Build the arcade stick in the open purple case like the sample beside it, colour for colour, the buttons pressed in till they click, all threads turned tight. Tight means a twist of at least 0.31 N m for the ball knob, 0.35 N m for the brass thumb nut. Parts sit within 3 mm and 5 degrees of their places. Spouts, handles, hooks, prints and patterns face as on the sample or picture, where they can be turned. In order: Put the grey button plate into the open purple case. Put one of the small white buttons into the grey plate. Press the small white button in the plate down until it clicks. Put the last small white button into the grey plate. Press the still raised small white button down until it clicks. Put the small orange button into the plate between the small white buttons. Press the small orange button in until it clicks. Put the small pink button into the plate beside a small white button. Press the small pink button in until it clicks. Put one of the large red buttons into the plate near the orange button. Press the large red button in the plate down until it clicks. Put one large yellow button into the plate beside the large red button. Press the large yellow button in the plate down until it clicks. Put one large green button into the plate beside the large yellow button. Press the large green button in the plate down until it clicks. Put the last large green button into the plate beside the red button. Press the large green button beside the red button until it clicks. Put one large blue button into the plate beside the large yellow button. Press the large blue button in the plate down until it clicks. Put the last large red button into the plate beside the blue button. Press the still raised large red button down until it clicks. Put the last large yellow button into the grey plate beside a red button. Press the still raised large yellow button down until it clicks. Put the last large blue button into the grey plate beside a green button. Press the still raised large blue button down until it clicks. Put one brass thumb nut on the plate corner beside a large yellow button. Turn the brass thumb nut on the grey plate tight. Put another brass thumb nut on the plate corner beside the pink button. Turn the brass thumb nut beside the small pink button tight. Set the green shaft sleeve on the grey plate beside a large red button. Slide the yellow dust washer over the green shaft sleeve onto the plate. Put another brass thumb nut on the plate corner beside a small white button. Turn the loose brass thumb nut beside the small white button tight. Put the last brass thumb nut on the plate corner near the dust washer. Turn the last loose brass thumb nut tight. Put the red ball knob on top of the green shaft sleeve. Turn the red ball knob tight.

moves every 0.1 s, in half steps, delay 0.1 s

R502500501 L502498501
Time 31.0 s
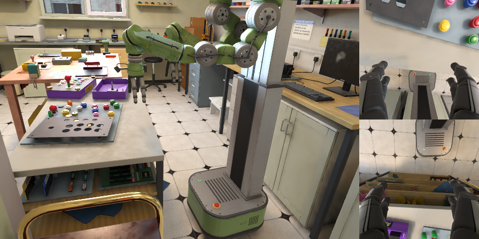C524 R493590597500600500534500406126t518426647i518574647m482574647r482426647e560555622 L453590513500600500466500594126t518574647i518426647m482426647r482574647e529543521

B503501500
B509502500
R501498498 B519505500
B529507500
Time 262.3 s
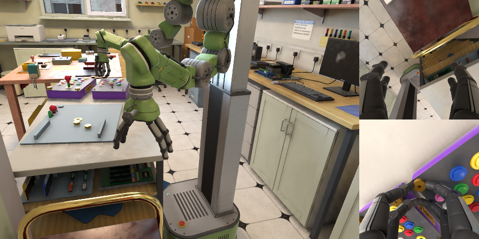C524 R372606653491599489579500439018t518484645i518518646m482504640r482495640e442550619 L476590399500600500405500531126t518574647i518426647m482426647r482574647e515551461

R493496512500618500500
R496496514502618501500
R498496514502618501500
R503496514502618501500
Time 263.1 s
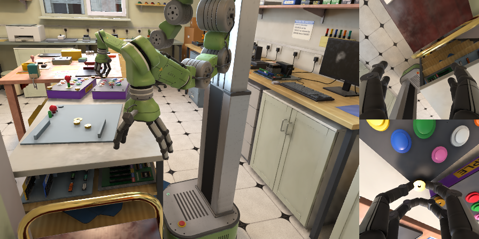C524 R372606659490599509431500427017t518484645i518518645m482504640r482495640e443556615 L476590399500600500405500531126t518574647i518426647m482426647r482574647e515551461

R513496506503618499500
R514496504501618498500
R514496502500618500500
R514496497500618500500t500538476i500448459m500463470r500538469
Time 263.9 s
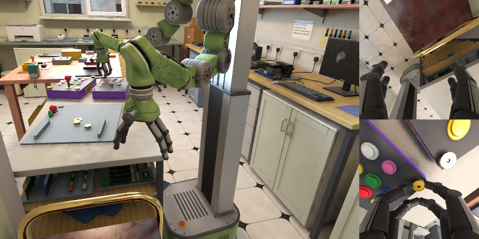C524 R377606659509599510424500565019t518482646i518517646m482505641r482495641e439552616 L476590399500600500405500531126t518574647i518426647m482426647r482574647e515551461

R504498500500514500500t500500499i500502499m500501499r500499499
Rt500499499i500504500m500502500r500498500
Rt500496500i500505501m500511503r500489503
Rt500494501i500505501m500514505r500486504
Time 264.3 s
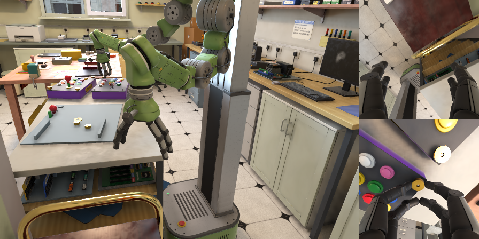C524 R377606659510599509434500575025t518479645i518520645m482507641r482492641e438551616 L476590399500600500405500531126t518574647i518426647m482426647r482574647e515551461

Rm500514505r500487504
R502498501500484500500t500499501m500509503r500491503
R499498502500460500500m500505501
R494498504500426500500m500503501r500497501
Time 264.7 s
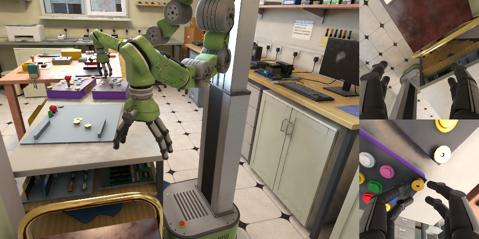C524 R377606660510599510431500572035t518474646i518524646m482522646r482478646e438551616 L476590399500600500405500531126t518574647i518426647m482426647r482574647e515551461

R489498504500398500500
R488498503500382500500
R487498501500378500500m500501500r500499500
R486498498500378500500
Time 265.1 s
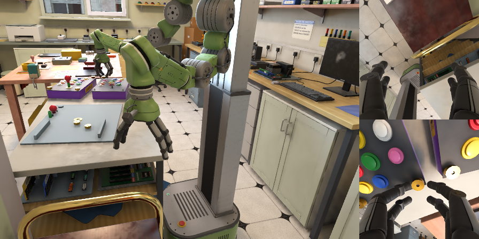C524 R375606661502599514401500515034t518475647i518524646m482524647r482476647e440554615 L476590399500600500405500531126t518574647i518426647m482426647r482574647e515551461

R487498494500378500500
R489498491500378500500
R492498488500376500500
R494498484500376500500
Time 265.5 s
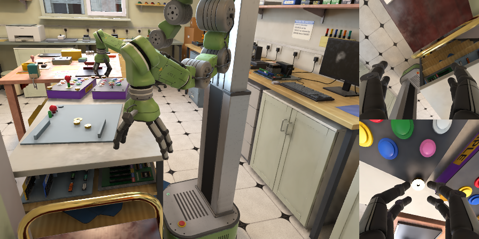C524 R371606660491599511424500434034t518475647i518524646m482525647r482475647e443555615 L476590399500600500405500531126t518574647i518426647m482426647r482574647e515551461

R496498483499376502500
R501498483499376502500
R504498485500378500500
R507496483500376500500
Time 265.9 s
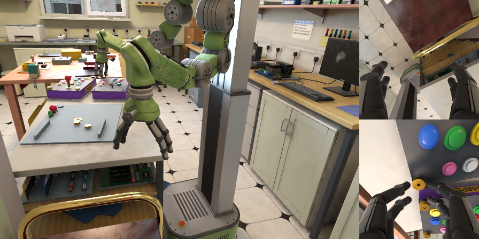C524 R370606656486599500502500400034t518475647i518524646m482525647r482475647e444554616 L476590399500600500405500531126t518574647i518426647m482426647r482574647e515551461

R511496485500376500500
R514498487500376500500
R515498489500376500500
R516498494500376500500
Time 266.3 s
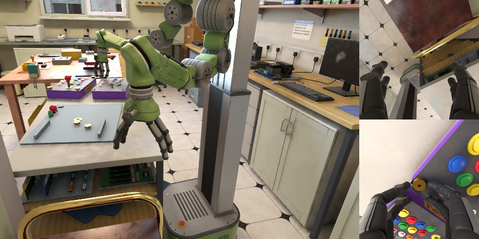C524 R372606653492599489578500438034t518475647i518524646m482525647r482475647e442549618 L476590399500600500405500531126t518574647i518426647m482426647r482574647e515551461

R519496497499376502500
R520498500500376500500
R518498503500378500500
R514498504500398500500
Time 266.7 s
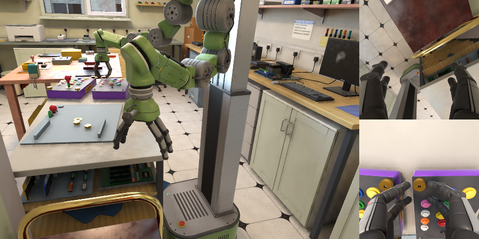C524 R375606652503599486598500520034t518475647i518524646m482525647r482475647e439543620 L476590399500600500405500531126t518574647i518426647m482426647r482574647e515551461

R511496505500426500500t500501500i500499500m500499500r500501500
R507496503500456500500t500507500i500494500m500493500r500507500
R506496501499476502500t500512500i500489500m500488500r500512500
R504498500t500508498i500489497m500488497r500512497
